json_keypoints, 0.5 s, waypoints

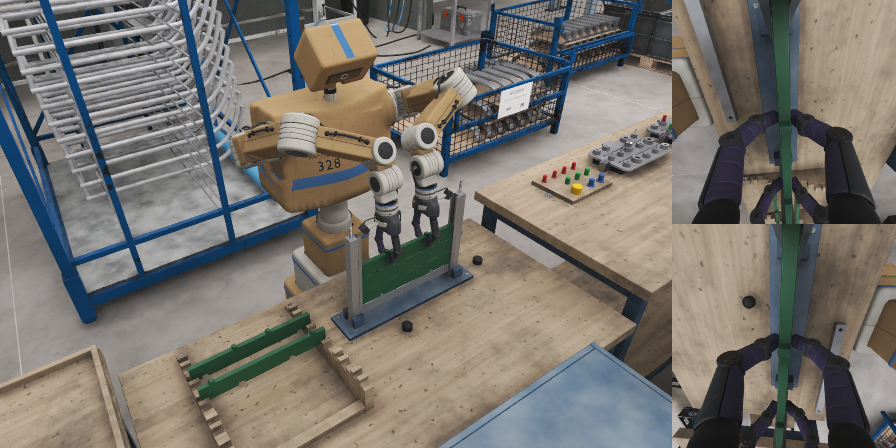R 410 -72 928, 7 0 -100, -100 0 -7, 8, tips 0 -11 145, 0 14 146. L 409 59 927, 7 0 -100, 100 0 7, 8, tips 0 12 145, 0 -13 146. Base. Camera 1248 -717 1779, -71 41 -57, 53 85 -5
{"right": {"points": [402.4, -72.3, 1047.6, 424.2, -71.9, 928.8, 396.6, -71.9, 926.9], "thumb": [0.0, -10.6, 145.5], "index": [0.0, 13.7, 146.4]}, "left": {"points": [400.8, 59.1, 1046.9, 423.2, 58.6, 928.2, 395.7, 58.7, 926.2], "thumb": [0.0, 11.7, 145.4], "index": [0.0, -12.5, 146.0]}, "base": [0.0, 0.0, 0.000]}

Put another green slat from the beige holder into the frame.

{"right": {"points": [402.4, -72.1, 1097.6, 436.4, -71.9, 979.6, 384.3, -71.9, 976.1], "thumb": [0.0, -23.7, 145.4], "index": [0.0, 25.2, 146.0]}, "left": {"points": [399.6, 59.4, 1096.8, 434.5, 58.8, 979.2, 384.4, 58.5, 975.1], "thumb": [0.0, 23.8, 145.3], "index": [0.0, -23.6, 146.1]}, "base": [0.1, 0.6, 0.000]}
